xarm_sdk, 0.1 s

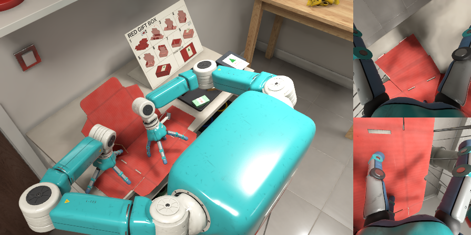R 332 -13 916, -43 -3 -90, -69 66 30, 126, tips 0 -73 123, 96 0 108, 0 98 106, -72 0 123. L 424 222 932, 6 15 -99, 97 24 9, 126, tips 0 105 99, 104 0 100, 0 -104 100, -104 0 100. Base. Camera -148 447 1901, 43 -48 -76, -76 -65 -2
right.set_servo_cartesian([331.8, -13.2, 916.3, 161.6, -17.6, -128.3])
right.set_gripper_position(850)
right.move_thumb(0.0, -73.5, 122.7)
right.move_index(95.9, 0.0, 108.0)
right.move_middle(0.0, 98.4, 106.4)
right.move_ring(-72.1, 0.0, 123.1)
left.set_servo_cartesian([423.9, 222.2, 932.4, 174.6, -7.7, 104.5])
left.set_gripper_position(850)
left.move_thumb(0.0, 105.0, 98.8)
left.move_index(103.9, 0.0, 100.4)
left.move_middle(0.0, -104.0, 100.3)
left.move_ring(-104.2, 0.0, 100.1)
base.move(0.0, 0.0, 0.0)

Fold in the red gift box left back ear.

right.set_servo_cartesian([331.7, -14.2, 907.9, 160.0, -18.5, -127.7])
right.move_thumb(0.0, -71.5, 123.6)
right.move_index(97.7, 0.0, 106.3)
right.move_middle(0.0, 98.5, 106.1)
right.move_ring(-73.9, 0.0, 122.5)
left.set_servo_cartesian([423.4, 199.1, 924.0, 174.3, -7.9, 110.8])
left.move_thumb(0.0, 104.6, 98.5)
left.move_index(105.2, 0.0, 98.6)
left.move_middle(0.0, -105.6, 98.5)
left.move_ring(-109.2, 0.0, 93.1)
